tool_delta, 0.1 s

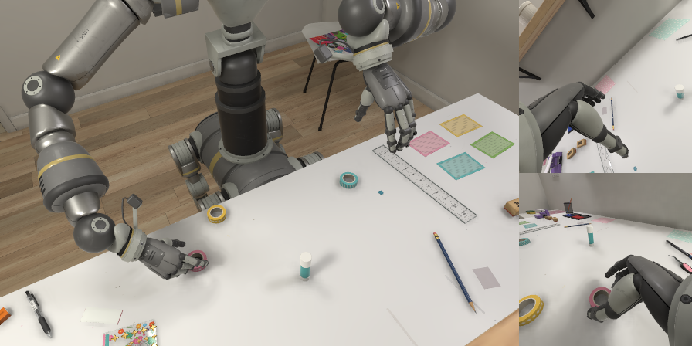R -183 669 428, 43 76 49, 75 0 -66, 41, tips 13 3 104, 13 76 105, 5 37 63, -8 34 56, -18 33 50. L 186 428 517, 0 100 0, -47 0 88, 81, tips 13 10 103, 18 -89 104, 3 -90 105, -11 -90 102, -24 -88 86. Camera 711, -4 71 70, 100 6 0

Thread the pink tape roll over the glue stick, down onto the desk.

R500500499500500500499t500500500i500500500m500500500r500500500l500500500 L500500500
